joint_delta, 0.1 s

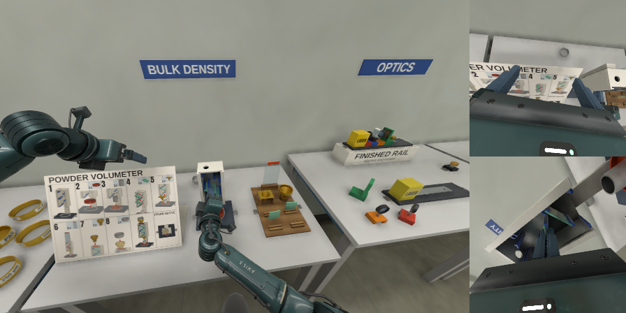R joints 24 -5 -58 80 -67 -51 15, 551 96 174, 99 14 0, -5 41 -91, 1. L joints 52 70 -34 121 60 -80 -140, 507 336 344, 70 0 -72, -2 -100 -1, 106. Torso joints 378. Base. Camera 119 1 606, 84 0 -54, 0 -100 0

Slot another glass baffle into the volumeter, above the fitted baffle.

R504498502493502503501499 B500500500
